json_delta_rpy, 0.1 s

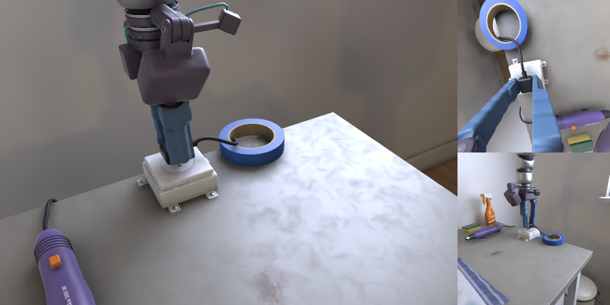R 638 -177 820, -4 1 -100, 1 100 1, 36. Camera 775 303 1165, -33 -75 -58, -90 44 -5

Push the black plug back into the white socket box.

{"arm": {"grip": 0.28}}
